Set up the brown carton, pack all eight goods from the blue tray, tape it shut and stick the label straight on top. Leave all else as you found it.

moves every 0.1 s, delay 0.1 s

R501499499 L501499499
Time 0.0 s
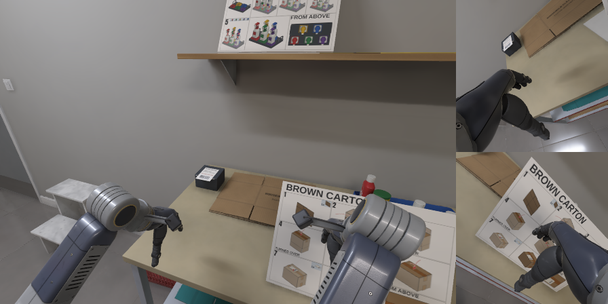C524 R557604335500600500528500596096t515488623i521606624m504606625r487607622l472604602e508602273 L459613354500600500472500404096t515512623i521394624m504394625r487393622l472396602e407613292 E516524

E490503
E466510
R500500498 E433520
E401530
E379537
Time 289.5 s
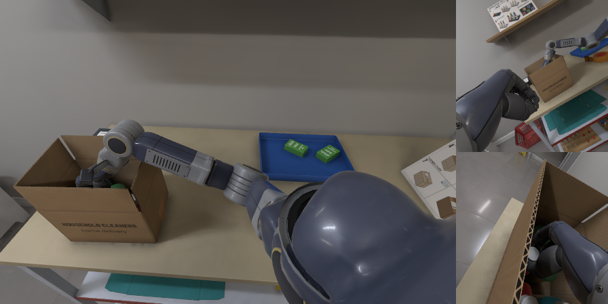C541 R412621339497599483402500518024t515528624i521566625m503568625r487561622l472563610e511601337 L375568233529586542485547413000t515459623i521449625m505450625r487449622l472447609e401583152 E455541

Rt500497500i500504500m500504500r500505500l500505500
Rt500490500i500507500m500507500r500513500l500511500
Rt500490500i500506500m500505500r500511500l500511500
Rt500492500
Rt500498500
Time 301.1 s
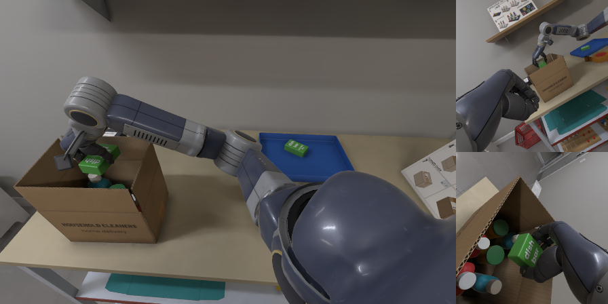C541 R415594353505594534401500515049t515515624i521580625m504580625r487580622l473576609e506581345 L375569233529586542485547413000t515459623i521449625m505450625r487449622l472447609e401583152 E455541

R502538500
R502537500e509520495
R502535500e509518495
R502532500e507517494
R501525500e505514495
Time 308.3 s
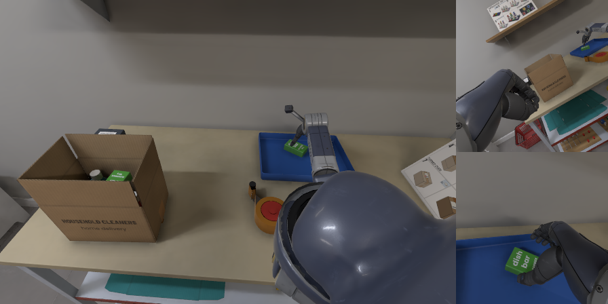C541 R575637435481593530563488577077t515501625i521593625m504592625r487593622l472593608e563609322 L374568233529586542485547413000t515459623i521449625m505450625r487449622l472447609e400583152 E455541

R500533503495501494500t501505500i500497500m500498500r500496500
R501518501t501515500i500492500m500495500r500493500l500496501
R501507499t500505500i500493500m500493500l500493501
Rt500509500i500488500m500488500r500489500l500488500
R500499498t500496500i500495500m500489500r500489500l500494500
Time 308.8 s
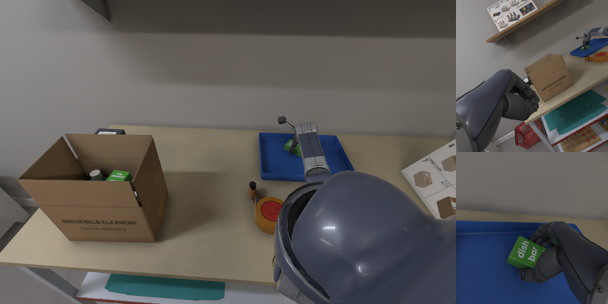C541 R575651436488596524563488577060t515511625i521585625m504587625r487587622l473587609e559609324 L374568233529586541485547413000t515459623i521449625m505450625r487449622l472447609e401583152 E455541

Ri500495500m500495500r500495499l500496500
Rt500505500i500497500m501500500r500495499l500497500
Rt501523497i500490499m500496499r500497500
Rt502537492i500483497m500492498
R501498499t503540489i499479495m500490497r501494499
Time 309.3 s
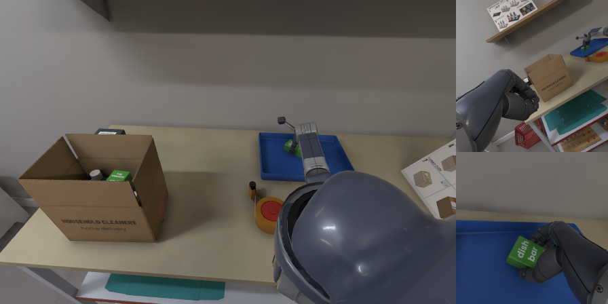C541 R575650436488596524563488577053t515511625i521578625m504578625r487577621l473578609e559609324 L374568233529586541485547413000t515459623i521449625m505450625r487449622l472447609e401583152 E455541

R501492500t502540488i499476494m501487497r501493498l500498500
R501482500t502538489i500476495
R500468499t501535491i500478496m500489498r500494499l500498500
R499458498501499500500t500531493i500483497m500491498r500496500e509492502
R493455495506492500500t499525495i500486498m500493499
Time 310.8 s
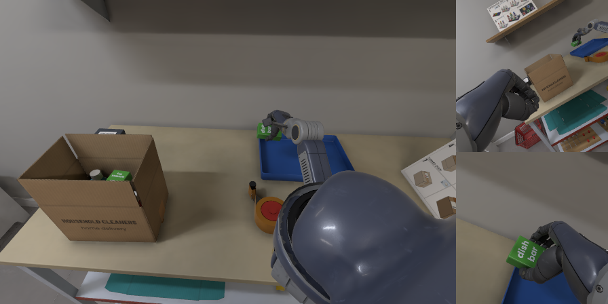C541 R535614415470585542506458590050t515512625i521577625m504576625r488576622l473576609e561622304 L374568233529586541485547413000t515459623i521449625m505450625r487449622l472447609e401583152 E455541

R454473475500476497500e510488513
R456470476499476497500e511482520
R458469476498476496500t500527495i500486498m500494499e510477525
R458468476497476497500e508473530
R456468476496477498500t500526496i500487498e503471533
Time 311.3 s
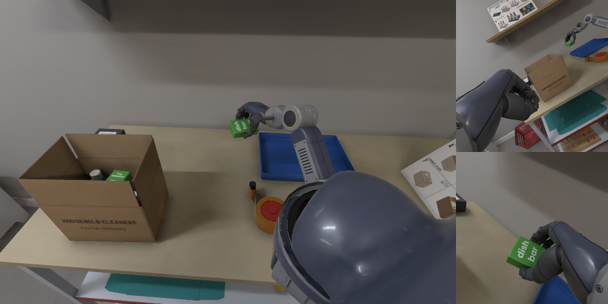C541 R510600401461588528465458584050t515512625i520577625m504576625r487576621l473576609e565615312 L374568233529586542485547413000t515459623i521449625m505450625r487449622l472447609e401583152 E455541

R454470476496478498500t500525496e497471534
R452472476496480498500t500524496r500497500e491472533
R450476475496483498500i500488498m500495499e486475531
R449480475497485498500e481478529
R448484475497487498500e477481526
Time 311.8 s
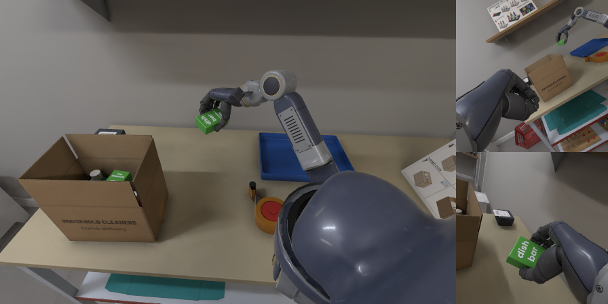C541 R483585387458591505433466566050t515512625i521577625m504576625r487576622l473576609e563600329 L374568233529586541485547413000t515459623i521449625m505450625r487449622l472447609e401583152 E455541

R447487474497489499500e474482523
R446491474498491499500e471484520
R446494474498492498500e468485519
R446496474499493498500e465486517
R446497475499494498500e464487514
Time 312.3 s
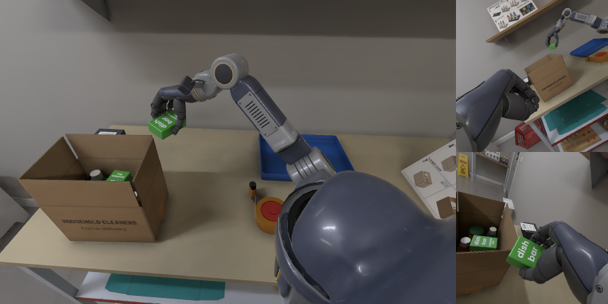C541 R454579373463592492420472552050t515512625i521577625m504576625r487576622l473576609e548591341 L374569233529586542485547413000t515459623i521449625m505450625r487449622l472447609e401583152 E455541

R446499475499495498500e461486512
R446502475499496498500e458486509
R446504475499496498500e456488505
R446506475499496497500e455487502
R447510476499497497500e454487499
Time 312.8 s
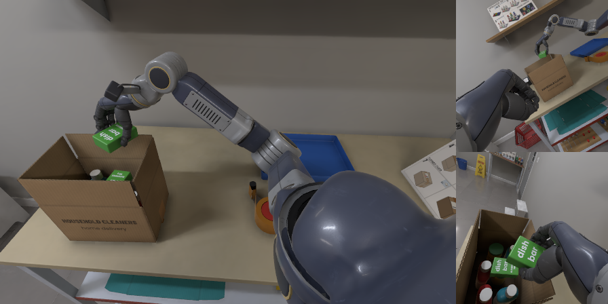C541 R426580361468594487414477546050t515512625i521577625m504576625r487576622l473576609e526583347 L375568233529586541485547413000t515459623i521449625m505450625r487449622l472447609e401583152 E455541

R448515477500497496500
R453524480500497495500
R462530483499497494500
R480522491
R495507498
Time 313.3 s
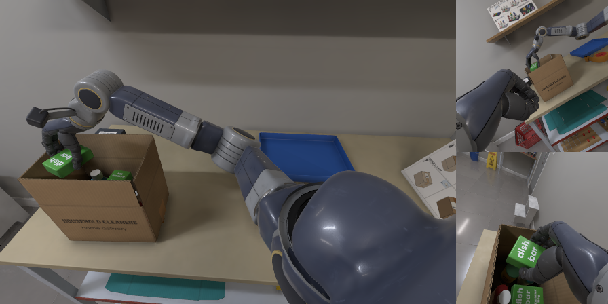C541 R397591348479596482409487539050t515512625i521577625m504576625r487576622l473576609e503579344 L375569233529586542485547413000t515459623i521449625m505450625r487449622l472447609e401583152 E455541

Rt499524496r501496499
hold
hold
hold
R502499500
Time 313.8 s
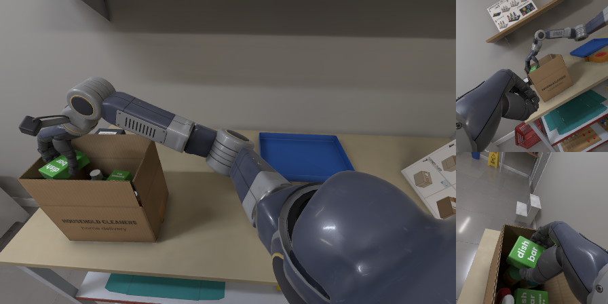C541 R395593347479596482409488539050t515512625i521577625m504576625r488576622l473576609e501579343 L375568233529586542485547413000t515459623i521449625m505450625r487449622l472447609e401583152 E455541

R503499500
hold
hold
hold
hold
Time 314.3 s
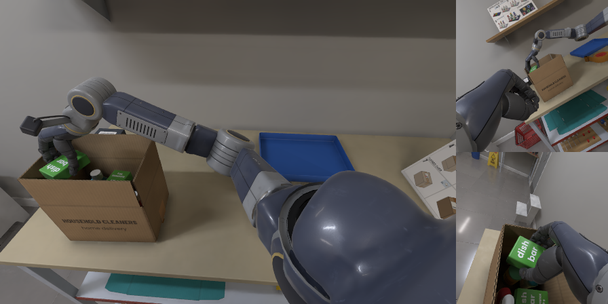C541 R395593347479596482409488539050t515512625i521577625m504576625r488576622l473576609e502579343 L375568233529586542485547413000t515459623i521449625m505450625r487449622l472447609e401583152 E455541

R499514500
R497530499e499514496
R498536499e502516496
R500534500e504516496
R502534500
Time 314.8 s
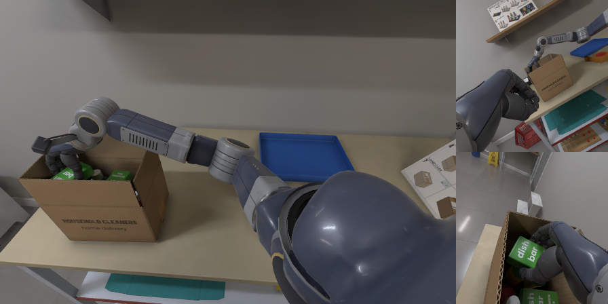C541 R394606347480596482409488539050t515512625i521577625m504576625r488576622l473576609e503584342 L375568233529586542485547413000t515459623i521449625m505450625r487449622l472447609e401583152 E455541

R502533500
R502525500
R502515500
R502508500
R501504500
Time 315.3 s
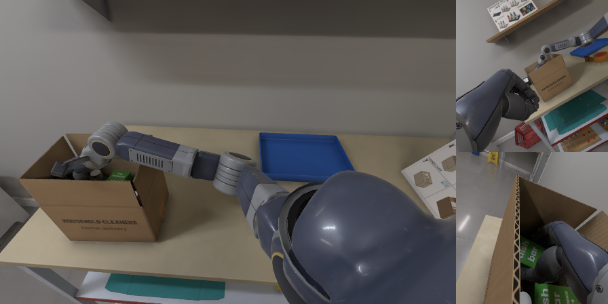C541 R394620347479596482409488539050t515512625i521577625m504576625r488576622l473576609e505593339 L375568233529586542485547413000t515459623i521449625m505450625r487449622l472447609e401583152 E455541

hold
Rt499525496i500487498m501494499r500496499l501499500
Rt499526495m501494498
hold
R502503500t499520497i500490498m500495499r500497500
Rt500507500i500497500m500498500r500499500l500499500
Rt500499500i500501500m500501500r500501500l500501500
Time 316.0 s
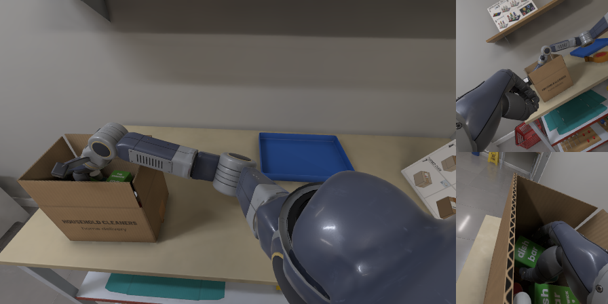C541 R393620347479596482409488539050t516512624i521577625m504576625r487576621l473576609e504593340 L374569233529586542485547413000t515459623i521449625m505450625r487449622l472447609e401583153 E455541

Rt499498500i500502500m500502500r500502500l500503500
Rt499497500i500503500m500504500r500504500l500504500
Rt499496500i500504500m500504500r500505500l500505500
Rt500494500i500508500m500509500r500510500l500510500
Rt500498500m500507500
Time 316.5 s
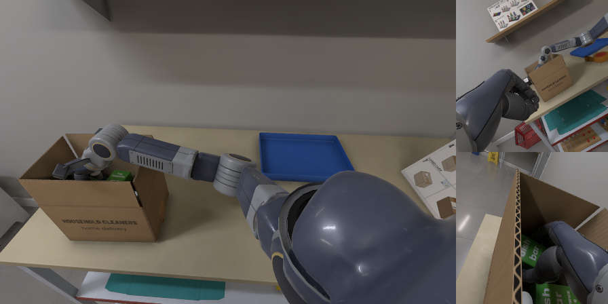C541 R394621347479596482409488539058t516508625i521581626m504580625r487580622l473580609e505593339 L375568233529586542485547413000t515459623i521449625m505450625r487449622l472447609e401583152 E455541

hold
R501499500l500502500
R501497500
R501484500
R502470500t500501500
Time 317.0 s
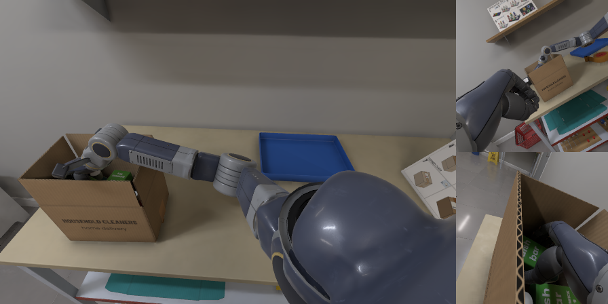C541 R394620347480596482409488539067t515505625i521587625m504587625r487588622l473589609e505593339 L375568233529586542485547413000t515459623i521449625m505450625r487449622l472447609e401583152 E455541

R502456500e494476508
R502449500e492470509
R502447500e491469507
R501449499
R501450500
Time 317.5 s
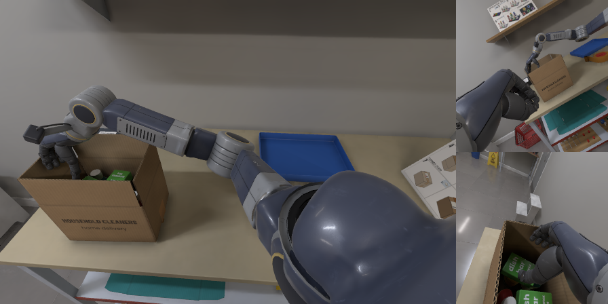C541 R394595347479596483409487539066t515506625i521587625m504587625r487588622l473588609e502581343 L375568233529586542485547413000t515459623i521449625m505450625r487449622l472447609e401583152 E455541

R502454500
R502472500
R501490499
hold
hold
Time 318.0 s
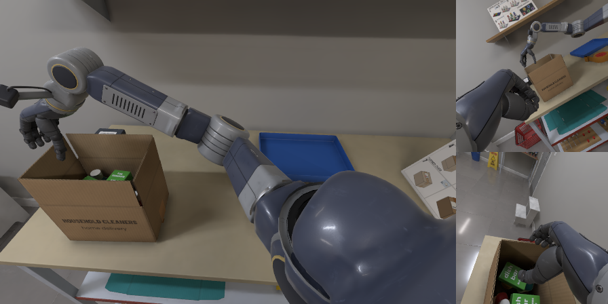C541 R394579347479596482409488539066t515506625i521587625m504587625r487588622l473588609e498570344 L375568233529586542485547413000t515459623i521449625m505450625r487449622l472447609e401583152 E455541

R502500500
hold
Rt500499500i500502500
Rt499489500i500514497m500508499r500503500
Rt497474495i500524493m500517497r500514498l499506498
Rt498466487i500533486m500534488r500525494l497522489
Rt500471483i500528484m500533485r500532487l497530481
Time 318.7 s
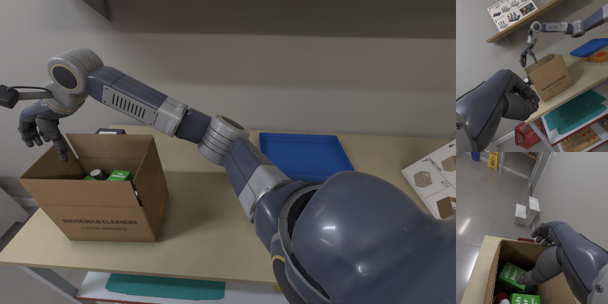C541 R394580347479596482409488539090t514494624i521601623m504596624r487593621l473590609e498571344 L375568233529586542485547413000t515459623i521449625m505450625r487449622l472447609e401583152 E455541

Rt500483488r500528485l498526480
Rt502493493i500507495m500510493
hold
Rt501499498l499503496
R502498500 L502498500
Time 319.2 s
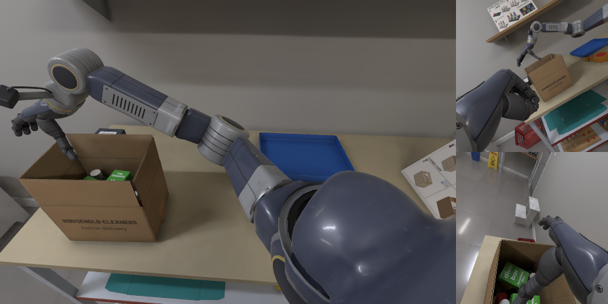C541 R394580347479596482409488539096t515464607i521630607m504630608r487630605l470623586e498571344 L375568233529586542485547413000t515459623i521449625m505450625r487449622l472447609e401583152 E455541

R502493500e500491500 L502493500e500491500
R502486500e500483500 L502486500e500484500
R502479500l500502497e499479500 L502480500e499479500
R502476500e498478499 L502475500e497477501
R502472500e497475499 L501472500e496475502
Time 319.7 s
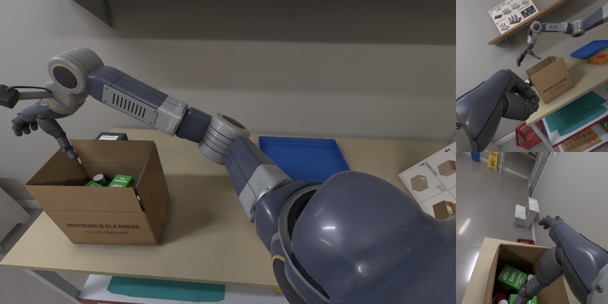C541 R394579347479596482409488539096t515464606i521630607m504630608r487630605l470623586e498571344 L375568233529586542485547413000t515459623i521449625m505450625r487449622l472447609e401583152 E455541

R502475499e498477499 L501475500e498477502
R502479499e499479499 L502479500e499479501
R502479500e499479499 L502479500e499479501
R502479500e499479499 L502479500e499479501
R502479500e498479499 L502478500e499479501
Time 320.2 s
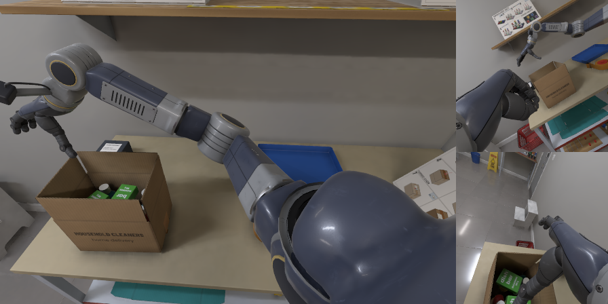C541 R394578347479596482409488539096t515464606i521630607m504630608r487630605l470623586e498570344 L375567233529586542485547413000t515459623i521449625m505450625r487449622l472447609e401583152 E455541

R502479500e498479499 L502478500e499479501
R502477500e498478499 L502477500e499478501
R501478500e498477499 L502478500e499478501
R502481500e499479500 L502481500e500480500
R502487500e500485500 L502487500e501485500
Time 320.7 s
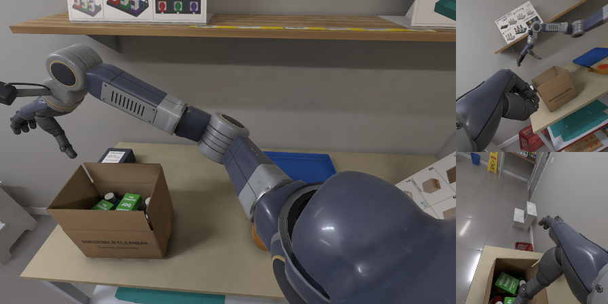C541 R394578347479596482409488539096t515464606i521630607m504630608r487630605l470623586e498570344 L375567233529586542485547413000t515459623i521449625m505450625r487449622l472447609e401583152 E455541

R502494500
L502498500
hold
hold
hold
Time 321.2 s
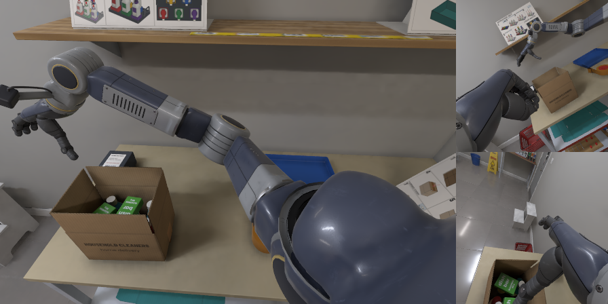C541 R394579347479596482409488539096t515464606i521630607m504630608r487630605l470623586e498570344 L375568233529586542485547413000t515459623i521449625m505450625r487449622l472447609e402582152 E455541

R507492497503491502500 L508501509497491499500
R513489495505482504500 L514507520493482498500
R520498494505479505500 L519522528492479498500e515505488
R525511493505479505500 L520537532493478499500e517511490
R526519491506480504500 L518543533493478500500e515509491
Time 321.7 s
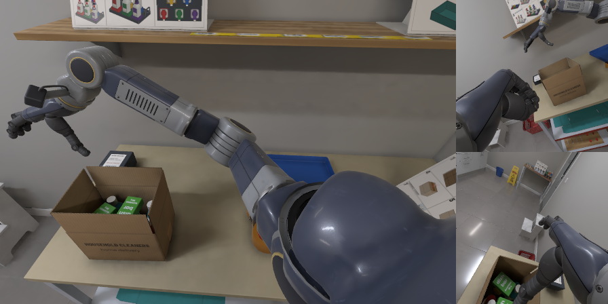C541 R399579345478596484403481514096t515464606i521630607m504630608r487630605l470623586e502573345 L380576242521590539509538408000t515459623i521449625m505450625r487449622l472447609e406584148 E455541

R526521491506480504500 L516543532493478500500e508501494
R527522491505479504500 L515542531492478500500
R527523491505479504500 L515542531492478499500
R528524490505479504500 L516543531492479497500
R529525490505479504500 L517544531491479495500
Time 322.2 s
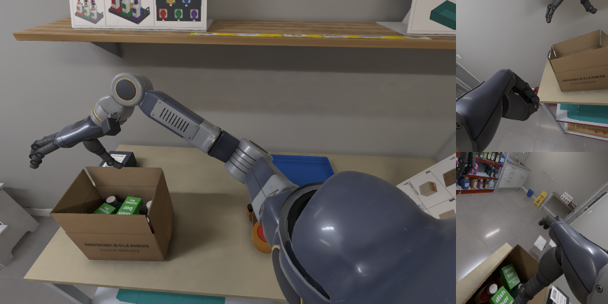C541 R412590340477596486406474478096t515464606i521630607m504630608r487630605l470623586e512587344 L386598258509594532543525413000t515459623i521449625m505450625r487449622l472447609e407583146 E455541

R530526490505479504500e517519494 L517542531490480494500
R530526490505479503500 L515538529490482494500
R530526490504479503500 L509523517494488497500
R527524489504480503500 L504507505
R518514492502487502500
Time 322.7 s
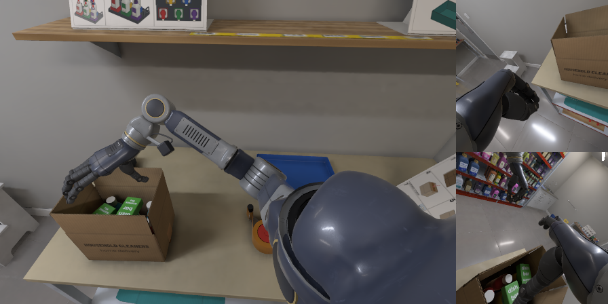C541 R429606334475596484427471438096t515464606i521630607m504630608r487630605l470623586e522599339 L394618272510598520571507430000t515459623i521449625m505450625r487449622l472447609e392586166 E455541

hold
R501499499500500500500
hold
hold
hold
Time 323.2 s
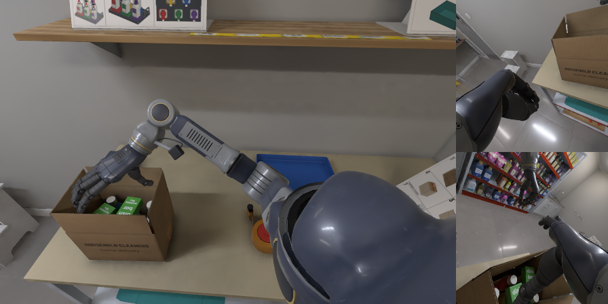C541 R431608333475595484433471432096t515464606i521630607m504630608r487630605l470623586e523602339 L393618272510598520571507430000t515459623i521449625m505450625r487449622l472447609e392586167 E455541

hold
hold
R502499498
hold
hold
R501500500
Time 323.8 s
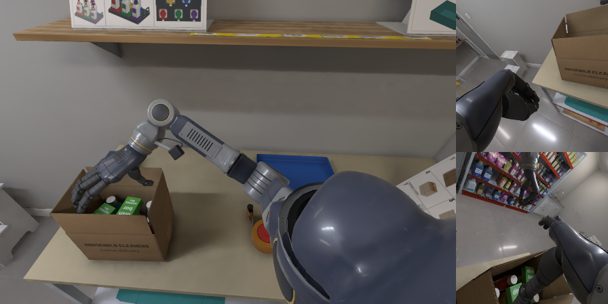C541 R432608333475595484433471432096t515464606i521630607m504630608r487630605l470623586e523602339 L393618272510598520571507430000t515459623i521449625m505450625r487449622l472447609e392586167 E455541

hold
B501502497
B504508490
B508516479
B512525468
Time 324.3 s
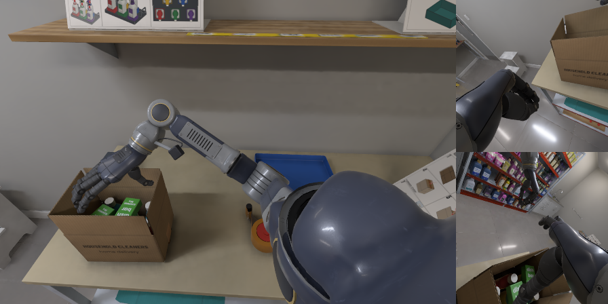C541 R431608333474595484433470432096t515464606i521630607m504630608r487630605l470623586e522602339 L393618272509598520571507430000t515459623i521449625m505450625r487449622l472447609e392586166 E455541

B517533458
B521539449
B524545441
B527550434
B530553428
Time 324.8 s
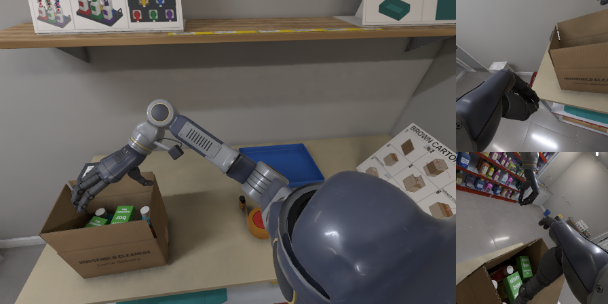C541 R431608333475595484433471432096t515464606i521630607m504630608r487630605l470623586e523602339 L393618272510598520571507430000t515459623i521449625m505450625r487449622l472447609e391586167 E455541

B532556425
B532558423
B532558422
B532557423
B531556426
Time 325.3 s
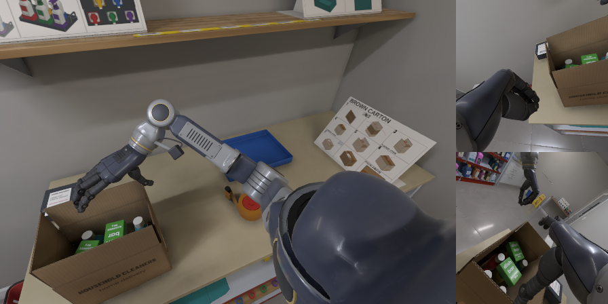C540 R431608333475595484433471432096t515464606i521630607m504630608r487630605l470623586e523602341 L393618272510598520571507430000t515459623i521449625m505450625r487449622l472447609e397586165 E455541

B529553430
B527548436
B524542443
B519537452
R504499501500500500500 B515530461
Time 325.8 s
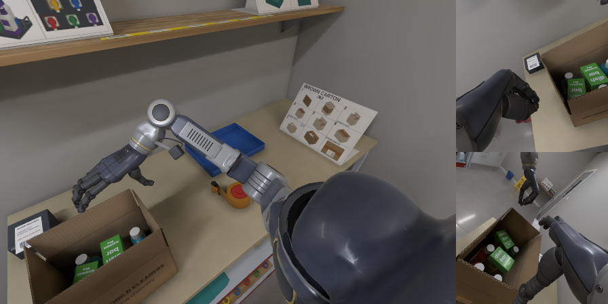C540 R432608333475595484433471432096t515464606i521630607m504630608r487630605l470623586e525602340 L394618272510598520571507430000t515459623i521449625m505450625r487449622l472447609e396586166 E455541

R504499499 B511522471
R503499499 B507513482
B502506493
hold
hold
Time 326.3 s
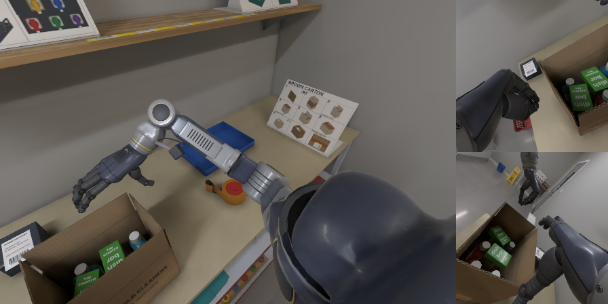C541 R432608333475595484432471432096t515464606i521630607m504630608r487630605l470623586e525602339 L394618272510598520571507430000t515459623i521449625m505450625r487449622l472447609e393586167 E455541

hold
hold
hold
E508502
E531510
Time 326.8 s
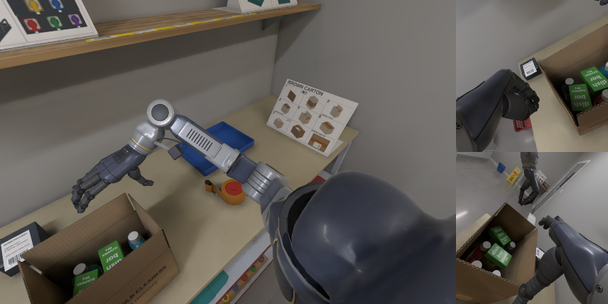C541 R432608333475595484432471432096t515464606i521630607m504630608r487630605l470623586e524602338 L393618272510598520571507430000t515459623i521449625m505450625r487449622l472447609e392586167 E455541

E564520
E596530
E617536
E622538
E609534
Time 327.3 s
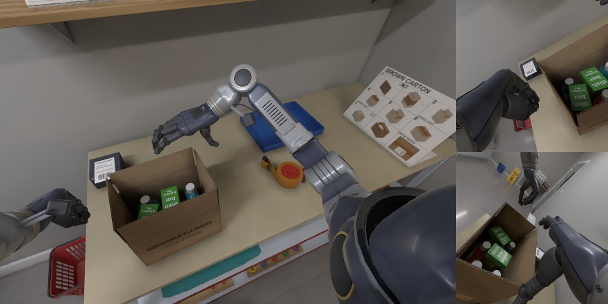C548 R480605353471595496411471466096t515464606i521630607m504630608r487630605l470623586e566599320 L420616313517598514535507407000t515459623i521449625m505450625r487449622l472447609e375583218 E479548

E581525
hold
hold
hold
hold
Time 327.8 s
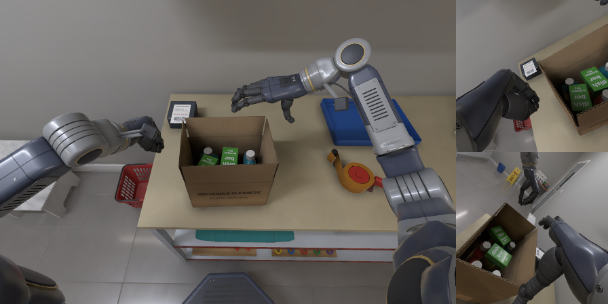C554 R523603354471595506404471499096t515464606i521630607m504630608r487630605l470623586e593597294 L453614337521598507502507400000t515459623i521449625m505450625r487449622l472447609e378581263 E499554

hold
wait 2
L504499499
L509501500501499500500
L515513501
L520524502499499500500
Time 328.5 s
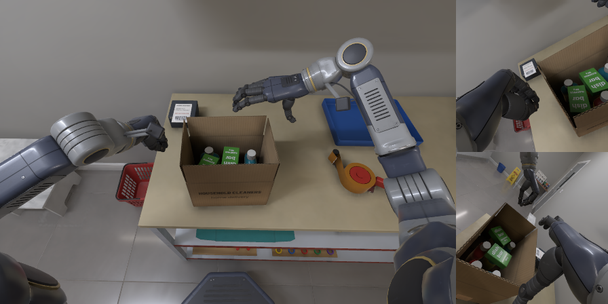C554 R523603354471595506404471499096t515464606i521630607m504630608r487630605l470623586e593597294 L456614338521597508502508400000t515459623i521449625m505450625r487449622l472447609e379582265 E499555

L529521502
L536512501e520511533
L536511500e522509532
L533514499e521511525
L521511498t500497499i500501500
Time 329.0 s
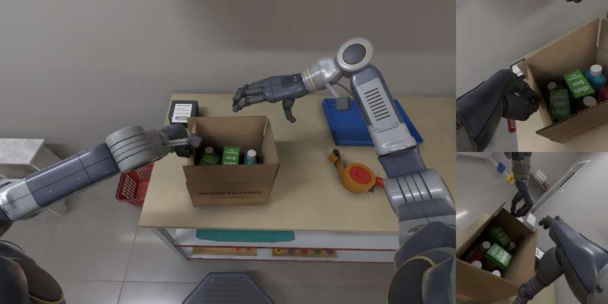C554 R523603354471596506404471499096t515464606i521630607m504630608r487630605l470623586e593597293 L470623339520598507503507400000t515459623i521450625m505450625r487449622l472447609e389590278 E499555

hold
hold
Lt501498499
L503501499
L510510499
L516521499
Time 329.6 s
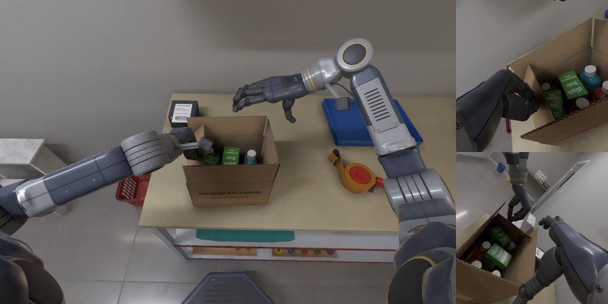C554 R523603354471595506404471499096t515464606i521630607m504630608r487630605l470623586e593597293 L476626339520598507503507400000t514460623i521449625m505451625r487449622l472447609e393592282 E499555

L515528499
L511529499e508512499
L505524499e504508497
R499502499 L500515498t502484494i499509496m500504498e501505496
R495514500 L496499495501500500500t504471486i499516492m500506497e496500496
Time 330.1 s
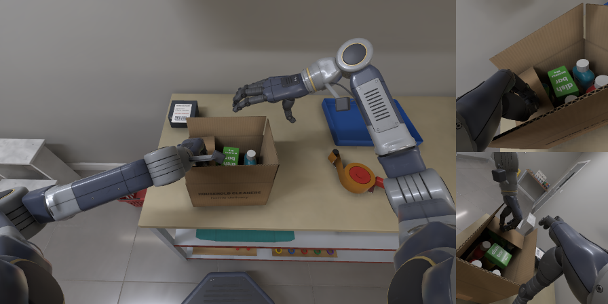C554 R523603354471595506404471499096t515464606i521630607m504630608r487630605l470623586e592597294 L482638339520598507502507400000t515460623i521449626m505452624r488451621l472447609e397598283 E499555

R491528503500499500500 L492486493t505465481i498520490m500507497e492495496
R489534504 L490476492501500499500m501508496e490491496
R487532503501499500500 L490474491t507468482i501522489e490490497
R479520500501499503500 L493472491i498522489e494489502
R471510497500500506500 L497470492e497488507
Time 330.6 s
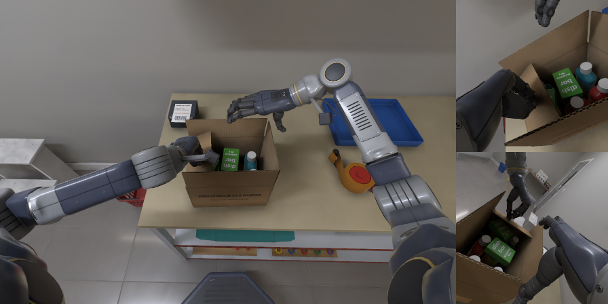C554 R519617356471595506404471498096t515464606i521630607m504630608r487630605l470623586e589602292 L478630336521597509503508400000t515453622i521448626m506451625r487449622l472447609e393595281 E499555

R468508496500500508500 L499469493t504473484i498520490m498507495e500488510
R468512496500500509500 L501470491t502481489i498515493m498505497e501488511
R470517496500500510500 L508473479t501490494i499510496m498502499e507491516
R472519497500500510500 L515477467t500499498i499504498m500500501e515494522
R475521497500500508500t502500500 L517487467t499506501i498499500m500498501
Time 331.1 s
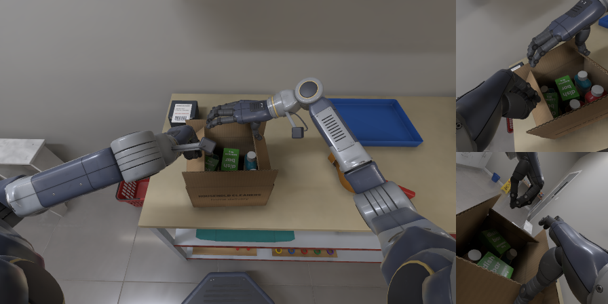C554 R502623355458591506409458497096t514463606i521630607m504630608r487630605l470623586e581609291 L479615330521597509503508400000t515452621i524450625m504451624r487449622l472447609e394589286 E499555

R478521496500500505500 L517497472
R483519497500500496500t502501501 L516503475i499501501
R489518498500500488500 L514503477
R494516498500500484500t501501502 L508502486
R497515498501500484500 L503501495
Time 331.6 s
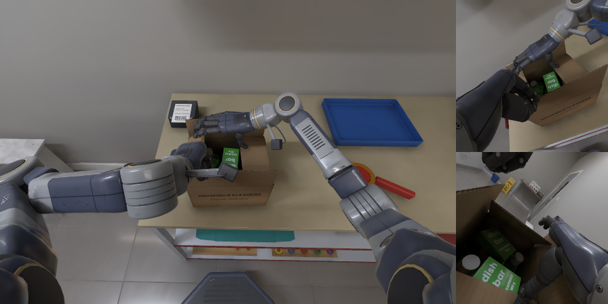C554 R493634354461592506408461497096t515463605i521630607m504630608r487630605l470623586e576611292 L487612315521597509503508400000t514457621i522449626m504449625r487449622l472447609e405591296 E499555

R499510499501501490500t502502502 Lm500501500
R500505499 Li500501500
hold
hold
R501501498 Lt501500501
